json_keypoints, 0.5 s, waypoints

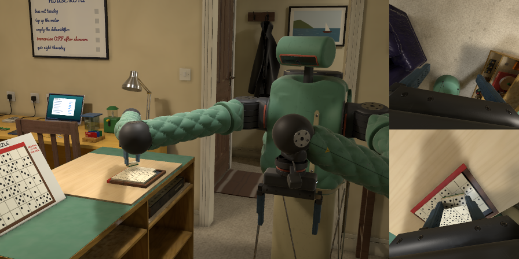R 126 -776 77, 0 -1 -100, -91 42 -1, 53. L 873 54 242, 0 0 -100, 0 -100 0, 110. Base. Camera 1747 164 652, -91 -35 -22, -36 93 1
{"right": {"points": [125.4, -775.3, 196.7, 159.0, -791.5, 76.9, 93.0, -760.5, 76.4]}, "left": {"points": [873.7, 53.6, 361.7, 873.5, -11.1, 241.5, 873.4, 118.9, 241.9]}, "base": [0.0, 0.0, 0.000]}

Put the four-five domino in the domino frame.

{"right": {"points": [92.6, -665.7, 186.6, 125.5, -665.5, 66.7, 60.5, -666.4, 66.6]}, "left": {"points": [873.8, 53.9, 361.5, 873.8, -10.9, 241.4, 873.7, 119.1, 241.6]}, "base": [0.0, 0.1, 0.000]}
